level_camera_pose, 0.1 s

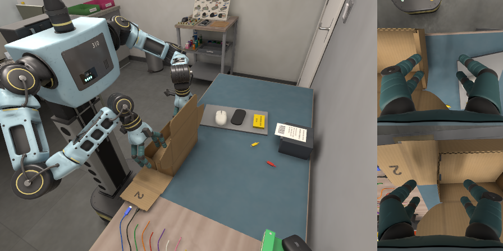R -162 564 473, 31 94 -14, 47 -3 88, 84, tips 19 -50 131, 19 50 131, -19 50 131, -19 -50 131. L -43 574 692, 3 100 7, 47 -7 88, 67, tips 18 41 131, 19 -42 132, -19 -42 131, -19 41 131. Base. Camera 1467, -4 67 74, 100 6 0
R460641368531594486547497588084t500500500i500500500m500500500r500500500 L489643423503600507547493588067t500500500i500500500m500500500r500500500 B500500500

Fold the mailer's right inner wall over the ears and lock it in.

R454643365537593502546480586084 L487642418504600508547491588066m500501501
